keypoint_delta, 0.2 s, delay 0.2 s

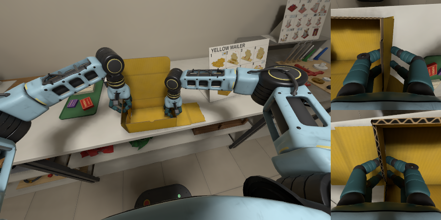R 38 480 373, 1 100 0, -99 1 -15, 0, tips 18 -7 130, 19 5 129, -19 6 130, -19 -6 131. L -192 391 337, -8 100 -1, -98 -8 -16, 0, tips 19 16 129, 19 1 129, -19 1 129, -19 16 129. Base. Head -10 50. Camera 500, 0 77 64, 100 0 0

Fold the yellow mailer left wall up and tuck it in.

R500504501500500498500500497t500519490i501472481m500469478r501534475 L492498499478505497579497513t500529501i500460500m500461500r500529501 B500500500
